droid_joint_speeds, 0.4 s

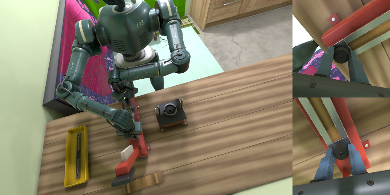R joints 81 24 -82 75 80 -92 63, 546 -122 99, 1 -1 -100, 22 98 -1, 26. L joints 85 -6 -93 92 86 -88 -38, 332 -120 98, 0 1 -100, 69 -73 -1, 27. Torso joints 409. Base. Camera 784 -19 803, -52 2 -85, 24 96 -13

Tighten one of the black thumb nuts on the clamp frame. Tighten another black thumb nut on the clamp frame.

[-0.05, 0.00, 0.09, 0.01, -0.06, -0.05, 2.04, 0.80, 0.05, 0.00, -0.05, 0.01, 0.04, 0.05, -2.02, 0.80, -0.001, 0.000, 0.000, 0.000]
